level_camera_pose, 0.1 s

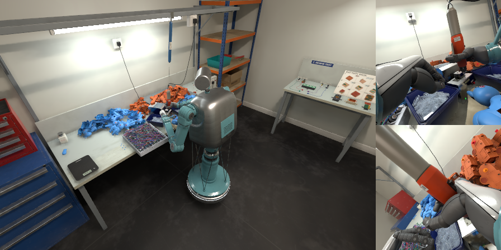R -252 940 1618, -69 0 -72, -72 -1 69, 12, tips 22 7 123, 20 36 108, 6 31 74. L -242 987 1539, 4 68 73, 59 57 -57, 0, tips 15 -41 124, 21 -51 126, 4 -49 124. Base. Camera 1110, 0 59 81, 100 1 0
R437735655431500428428499569012t500500500i500500500m500500500 L439747635504568573559557443000t500500500i500500500m500500500 B500500500

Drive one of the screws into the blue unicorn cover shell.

R437735654431500428428499569013m501503491 L439747635504568573559557444000t500497499i500502499m500501500
